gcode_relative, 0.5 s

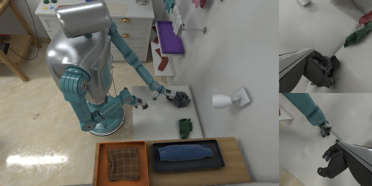R 392 -107 95, 0 0 -100, 97 22 0, 34, tips 15 22 124, 21 71 125, 4 71 125. L 663 39 35, 53 -3 -85, -85 5 -53, 51, tips 15 -14 124, 21 -80 125, 4 -80 125. Base. Camera 389 -573 1079, -2 51 -86, 98 16 8

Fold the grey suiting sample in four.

T1 G91 G1 X0.0 Y0.0 Z0.0 A0.0 B0.0 C0.0 S34.0
T2 G91 G1 X14.0 Y-0.7 Z0.3 A0.0 B0.0 C0.0 S51.5
